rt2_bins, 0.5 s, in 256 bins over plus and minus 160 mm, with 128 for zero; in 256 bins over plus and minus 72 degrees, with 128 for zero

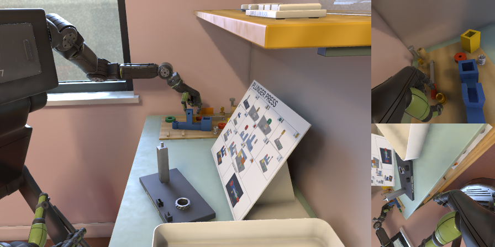R 402 -177 102, -37 91 17, 34 30 -89, 96, tips 15 -12 123, 21 106 124, 4 106 125, -13 107 122, -28 104 102. L 334 640 59, 14 -15 -98, -73 -68 0, 21, tips 15 -22 124, 15 -72 125, 6 -44 74, -10 -40 66, -21 -39 60. Base. Camera 859 -511 504, -41 83 -37, 90 43 -3

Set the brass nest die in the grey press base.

0 128 128 128 128 128 128 0 128 128 128 128 128 128 128 128 128 128 128 128 128 128 128 130 127 115 128 128 128 203 128 126 128 128 130 128 128 128 128 128 128 128 128 128 128 128 128 128
